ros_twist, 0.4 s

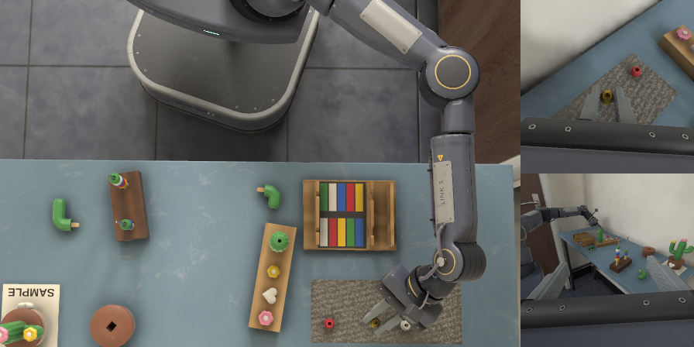R 356 -315 277, 34 93 -11, 94 -33 11, 110. L 622 552 51, 64 -33 -69, -46 -89 0, 19. Base. Camera 604 321 1434, -12 -5 -99, -34 94 0

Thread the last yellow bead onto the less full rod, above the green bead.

right_twist: {linear: {x: 0.000, y: 0.000, z: 0.000}, angular: {x: 0.00, y: 0.00, z: 0.00}}
right_gripper: {position: 0.110}
left_twist: {linear: {x: -0.003, y: -0.197, z: 0.098}, angular: {x: -0.01, y: 0.00, z: -0.14}}
left_gripper: {position: 0.015}
cmd_vel: {linear: {x: 0.000, y: 0.000}, angular: {z: 0.000}}
